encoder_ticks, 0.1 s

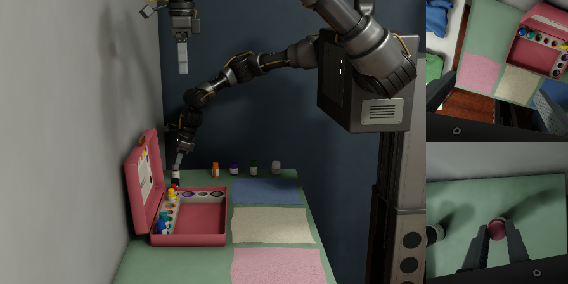R joints 74 43 -103 70 -45 -10 111, 641 -399 63, 34 3 -94, 8 -100 -1, 23. L joints 139 7 -142 64 -80 61 128, 587 236 557, 0 0 -100, 0 -100 0, 110. Torso joints 879. Camera 575 1427 723, -5 -95 -30, -100 6 -2
2895,2536,871,2847,1535,1932,3316,23,3632,2129,437,2777,1132,2741,3510,110,879

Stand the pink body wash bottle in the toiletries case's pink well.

2899,2539,873,2855,1529,1930,3320,20,3632,2129,437,2777,1132,2741,3510,110,879
